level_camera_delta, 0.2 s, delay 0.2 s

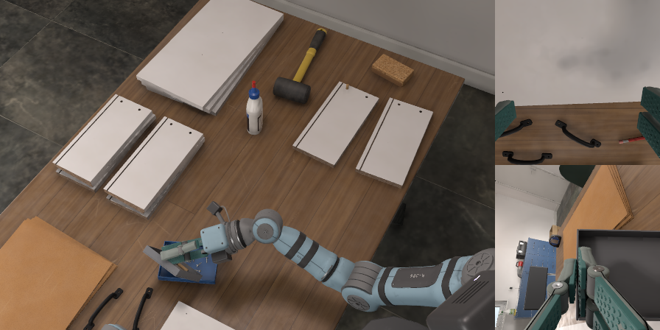R -205 1244 646, -94 33 -11, 27 90 35, 1. L -253 1255 361, 0 100 0, -51 0 -86, 120. Camera 1413, -2 81 58, 100 3 0

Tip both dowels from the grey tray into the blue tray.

R522498527477503518499 L500500500
